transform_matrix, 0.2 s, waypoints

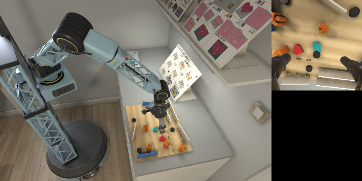R 491 -587 117, 3 -2 -100, 33 94 -1, 121, tips 0 -75 176, 30 123 159, 0 69 178, -30 123 158. Camera 50 -967 966, 41 57 -71, 82 -57 1
matrix: -0.944 0.328 0.034 0.491 0.328 0.945 -0.018 -0.587 -0.038 -0.006 -0.999 0.117; gripper: 0.121; thumb: 0.000 -0.075 0.176; index: 0.030 0.123 0.159; middle: 0.000 0.069 0.178; ring: -0.030 0.123 0.158

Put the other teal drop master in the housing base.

matrix: -0.930 0.365 0.045 0.492 0.364 0.931 -0.023 -0.586 -0.051 -0.005 -0.999 0.101; gripper: 0.105; thumb: 0.000 -0.068 0.176; index: 0.030 0.125 0.157; middle: 0.000 0.058 0.178; ring: -0.030 0.126 0.157
